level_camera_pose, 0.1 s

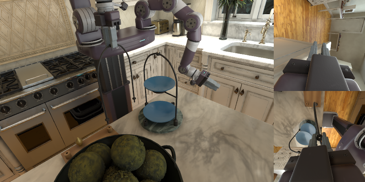R -122 167 670, -1 100 -1, -80 -1 61, 22. L 430 526 846, 77 44 -46, 22 -86 -45, 18. Base. Camera 587, -5 51 86, 100 10 0
R469542417499600499420499561022 L608632462577544454522414455018 B500500500

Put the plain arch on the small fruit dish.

R479542426500600500420500560000 L607631462577544454522414455018
